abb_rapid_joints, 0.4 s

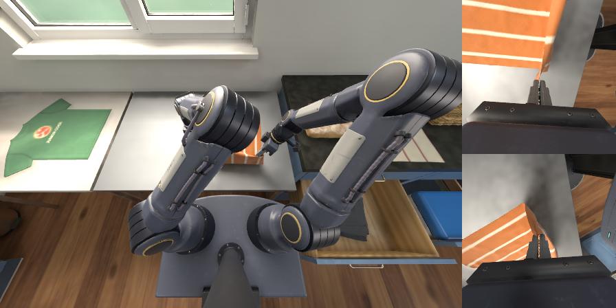R joints -7 32 -13 118 19 37 97, 376 -134 468, -9 42 -90, -89 38 26, 2. L joints -60 63 -74 110 -132 -59 56, 414 147 489, -7 0 -100, -100 4 7, 2. Torso joints 555. Base. Head 0 62. Camera 37 -1 1102, 47 0 -88, 0 -100 0
T_ROB_R: MoveAbsJ [-7.5,31.9,-13.1,118.2,18.9,37.4,97.0], vmax, fine, tool0;
T_ROB_R: g_MoveTo 2.1;
T_ROB_L: MoveAbsJ [-59.9,63.5,-74.3,109.8,-131.8,-58.7,55.8], vmax, fine, tool0;
T_ROB_L: g_MoveTo 1.6;
Set_torso [554.5];
Set_base [0.0,0.0,0.0];
Set_head [0.0,62.0];

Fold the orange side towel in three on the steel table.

T_ROB_R: MoveAbsJ [-7.2,38.6,-15.4,108.9,20.3,43.0,103.2], vmax, fine, tool0;
T_ROB_R: g_MoveTo 5.0;
T_ROB_L: MoveAbsJ [-52.4,68.6,-70.8,97.9,-132.2,-63.6,58.8], vmax, fine, tool0;
T_ROB_L: g_MoveTo 0.0;
Set_base [0.1,0.1,0.0];
Set_head [-0.1,62.0];
